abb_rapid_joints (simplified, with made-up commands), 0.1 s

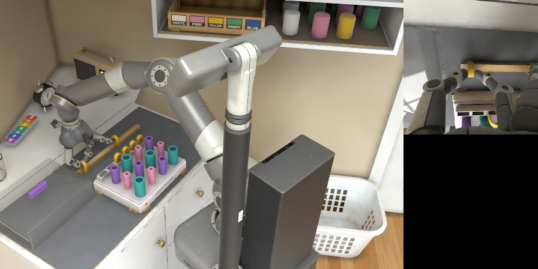R joints 8 49 37 79 -56 74 91, 703 152 865, 2 -6 -100, 25 -97 6, 11, tips 0 -18 176, 30 124 157, 0 17 178, -30 125 157. Torso joints 684. Base. Camera -505 680 1986, 57 -53 -62, -68 -74 1
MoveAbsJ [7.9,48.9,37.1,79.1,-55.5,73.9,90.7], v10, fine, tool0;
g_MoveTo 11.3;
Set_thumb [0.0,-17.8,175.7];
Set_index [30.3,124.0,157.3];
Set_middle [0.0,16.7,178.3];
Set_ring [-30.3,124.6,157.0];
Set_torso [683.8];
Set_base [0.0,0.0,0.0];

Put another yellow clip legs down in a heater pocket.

g_MoveTo 0.0;
Set_thumb [0.0,-9.8,172.7];
Set_index [30.3,116.9,163.3];
Set_middle [0.0,5.7,173.3];
Set_ring [-30.3,117.6,163.0];
Set_base [0.2,0.0,0.0];
